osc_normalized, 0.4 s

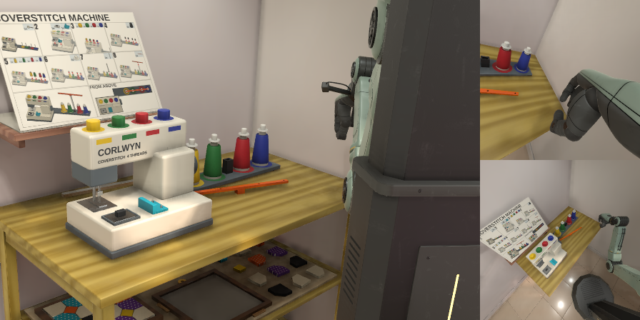R 668 -117 201, 13 3 -99, 97 -22 12, 12, tips 22 35 128, 24 79 130, 8 53 89, -13 49 80. Base. Camera -805 426 615, 94 -17 -31, -15 -99 6

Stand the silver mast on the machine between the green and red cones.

[0.000, 0.000, 0.000, 0.000, 0.000, 0.000, 0.79, 0.000, 0.000, 0.000, 0.000, 0.000, 0.000, 0.000, 0.000, 0.000, 0.000, 0.000, 0.000, 0.548, 0.000, 0.000]
